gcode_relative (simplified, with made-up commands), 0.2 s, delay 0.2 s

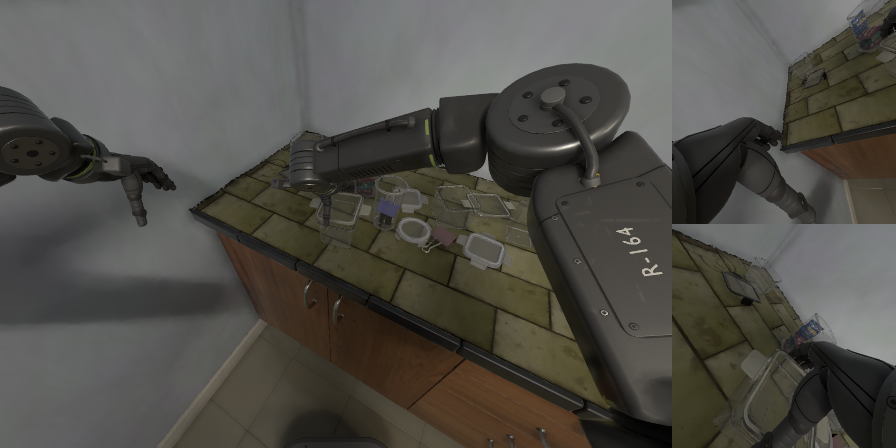R 586 5 95, 2 -13 -99, 96 -28 5, 81, tips 12 -21 97, 18 98 98, 4 98 100, -10 98 98, -24 92 82. L 485 329 194, 0 0 -100, -100 0 0, 81, tips 13 10 103, 18 -89 104, 3 -90 105, -11 -90 102, -24 -88 86. Base. Head 0 45. Camera 136 2 486, 71 0 -71, 0 -100 0

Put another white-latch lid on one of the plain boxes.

T1 G91 G1 X1.4 Y-3.5 Z-1.6
T2 G91 G1 X-0.1 Y-0.5 Z0.2
